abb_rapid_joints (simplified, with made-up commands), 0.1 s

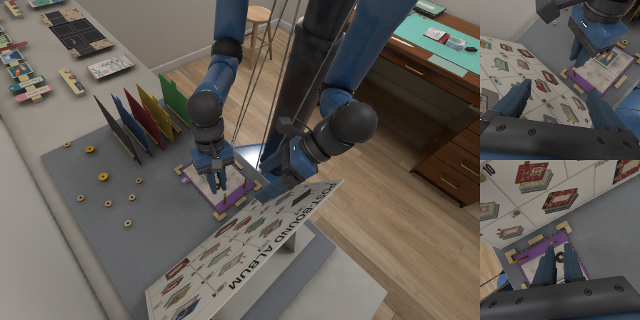R joints -40 17 90 11 -89 149, 456 156 98, 12 35 -93, 95 -30 0, 17. L joints 29 -15 140 34 -99 104, 399 254 197, 56 -32 -77, -76 -56 -32, 94. Torso joints 717. Base. Camera 651 390 670, -43 -37 -82, -74 67 8
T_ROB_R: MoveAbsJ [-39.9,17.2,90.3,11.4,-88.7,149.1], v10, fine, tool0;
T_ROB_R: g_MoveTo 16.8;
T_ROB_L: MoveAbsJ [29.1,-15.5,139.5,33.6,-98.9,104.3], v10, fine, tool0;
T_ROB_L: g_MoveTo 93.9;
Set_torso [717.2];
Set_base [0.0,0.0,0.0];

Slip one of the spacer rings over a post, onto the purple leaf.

T_ROB_R: MoveAbsJ [-41.3,18.0,89.8,12.0,-89.3,147.6], v150, fine, tool0;
T_ROB_R: g_MoveTo 8.2;
T_ROB_L: MoveAbsJ [29.0,-15.4,139.5,33.6,-98.9,104.3], v10, fine, tool0;
Set_base [-0.1,-0.1,0.0];
